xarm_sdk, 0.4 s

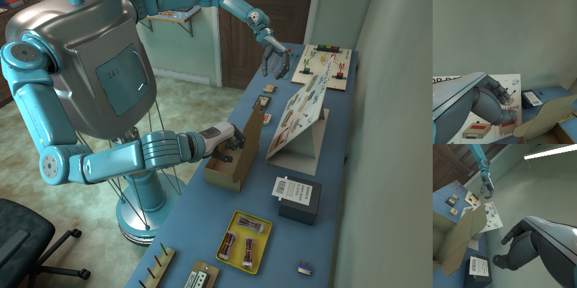R 612 -190 300, 32 34 -88, 39 80 45, 17, tips 15 24 124, 15 69 125, 6 43 74. L 602 207 298, 0 -77 -64, -100 0 0, 26, tips 15 -26 125, 21 -67 125, 4 -67 125. Base. Camera 776 -613 783, -32 63 -71, 92 39 -6
right.set_servo_cartesian([611.6, -189.9, 300.0, 152.9, 7.3, 150.3])
right.set_gripper_position(149)
right.move_thumb(15.2, 24.3, 124.4)
right.move_index(15.4, 68.7, 125.4)
right.move_middle(6.1, 43.4, 74.1)
left.set_servo_cartesian([602.1, 207.0, 298.5, 179.9, -50.0, -90.2])
left.set_gripper_position(229)
left.move_thumb(15.2, -26.3, 124.5)
left.move_index(21.1, -67.2, 125.5)
left.move_middle(4.2, -67.2, 125.4)
base.move(0.0, 0.0, 0.0)

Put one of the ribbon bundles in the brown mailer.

right.set_servo_cartesian([657.3, -217.4, 234.8, 166.2, 29.2, 168.5])
right.set_gripper_position(37)
right.move_thumb(15.6, 36.2, 121.8)
right.move_index(16.3, 56.7, 122.7)
right.move_middle(6.1, 43.4, 71.8)
left.set_servo_cartesian([602.1, 206.9, 298.6, 179.8, -50.0, -90.1])
left.set_gripper_position(228)
left.move_thumb(15.3, -26.4, 124.5)
left.move_index(21.0, -66.9, 125.6)
left.move_middle(4.2, -67.4, 125.4)
